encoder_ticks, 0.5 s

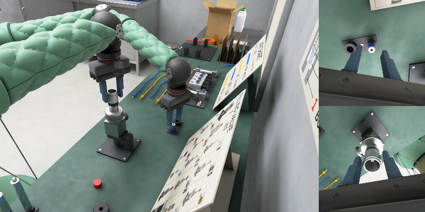R joints 112 34 -97 107 -71 90 -61, 711 -57 999, 0 0 -100, -74 -68 0, 43. L joints 103 21 -107 77 104 -81 8, 917 35 844, 0 0 -100, -71 -71 0, 39. Torso joints 476. Camera 871 -671 1378, -1 83 -56, 100 4 3
3327,2440,944,3262,1238,3072,1351,43,3219,2290,829,2921,3233,1129,2136,39,476

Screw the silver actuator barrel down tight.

3274,2444,1010,3264,1205,3115,665,43,3219,2290,829,2921,3233,1130,2136,39,476
